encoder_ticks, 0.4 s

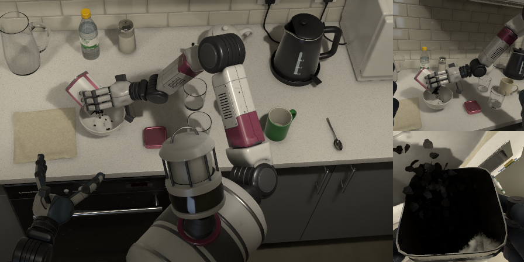R joints 138 26 4 108 -56 37 -48, 678 -229 129, 79 47 -39, -24 82 52, 68, tips 0 -47 145, 23 39 147, 0 39 147, -23 39 147. L joints 145 78 64 144 -67 -10 93, 403 92 385, 43 -90 -7, -90 -44 3, 126, tips 0 76 145, 23 -74 147, 0 -74 147, -23 -74 147. Torso joints 216. Camera -253 515 1695, 32 -46 -83, -77 -63 5
3620,2340,2094,3274,1406,2467,1501,68,0,-47,145,23,39,147,0,39,147,-23,39,147,3696,2941,2778,3684,1289,1929,3103,126,0,76,145,23,-74,147,0,-74,147,-23,-74,147,216

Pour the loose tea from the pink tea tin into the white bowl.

3595,2339,2076,3307,1441,2597,1367,53,0,-26,142,23,28,146,0,28,146,-23,27,146,3696,2941,2778,3684,1288,1929,3104,126,0,76,145,23,-74,147,0,-74,147,-23,-74,147,216
